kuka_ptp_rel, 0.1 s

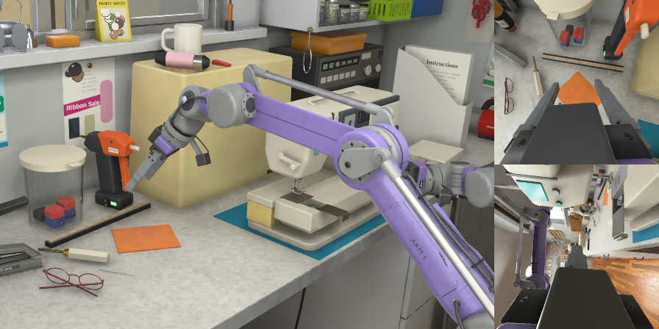R joints 26 -3 137 96 84 -10, 337 -106 934, 53 85 0, 0 0 -100, 0. L joints -4 39 75 -20 47 33, 734 184 903, 55 20 -81, 34 -94 0, 71. Torso joints 165. Camera -288 1072 1426, 59 -73 -33, -76 -64 6

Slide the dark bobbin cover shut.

R: PTP_REL {A1 -0.03, A2 -0.05, A3 -0.08, A4 0.10, A5 -0.01, A6 -0.17}
L: PTP_REL {A1 0.02, A2 -0.11, A3 -0.14, A4 -0.05, A5 -0.18, A6 0.06}
SET_torso({t1 -8.5})
